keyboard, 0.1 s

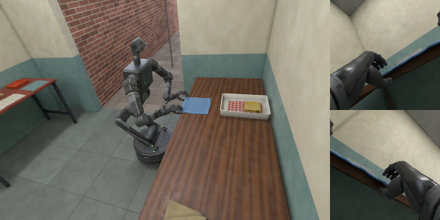R 14 983 1333, 91 34 -25, 32 -94 -10, 42, tips 15 19 124, 21 76 125, 4 76 125, -13 75 121, -28 77 110. L 82 982 1542, 87 35 -34, -33 94 11, 42, tips 15 -19 124, 21 -76 125, 4 -76 125, -12 -75 122, -27 -77 109. Base. Camera 986, -8 58 81, 99 13 0

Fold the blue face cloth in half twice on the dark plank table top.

R> r1 x9 index 0 -1 0 middle 0 -2 0 ring 0 -1 0 L> x9 middle 0 2 1 ring 0 1 0 little 0 1 0
